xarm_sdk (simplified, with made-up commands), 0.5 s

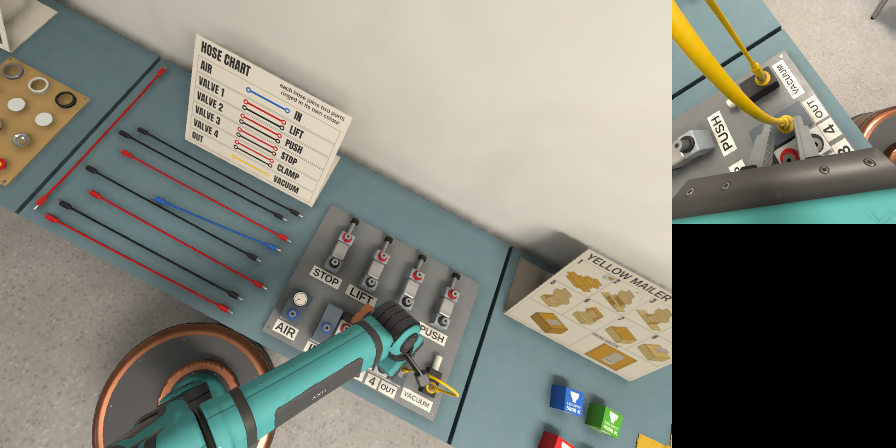R 534 -305 79, -3 -54 -84, -100 6 0, 27. Base. Camera 368 -26 961, 33 9 -94, 68 -72 17
arm.set_servo_cartesian([534.1, -304.6, 79.5, -179.7, -32.9, -93.5])
arm.set_gripper_position(207)
base.move(0.0, 0.0, 0.0)

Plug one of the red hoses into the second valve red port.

arm.set_servo_cartesian([534.5, -244.3, 131.4, -178.2, -33.2, -96.3])
base.move(0.0, -0.1, 0.0)
